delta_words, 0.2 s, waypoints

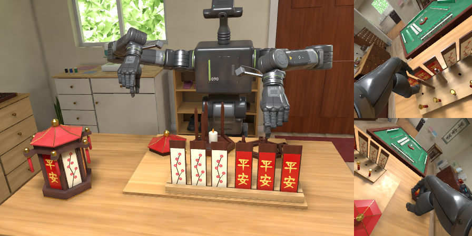R -179 299 1054, -1 100 -6, -20 -6 -98, 19, tips 15 23 124, 15 71 126, 7 43 74, -10 40 66, -22 39 60. L 257 375 796, -2 100 -6, 20 7 98, 18, tips 15 -24 124, 15 -70 125, 7 -43 74, -10 -40 66, -21 -39 59. Base. Camera 589, -2 37 93, 100 6 0

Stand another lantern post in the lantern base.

R right 0 tipaway 1 close 1t500500500i499499500m500500500r500499499l500500500 L left 3 down 24 tipaway 0 close 6t500496500i500505500m499500500r500500500l500500499 B500500500
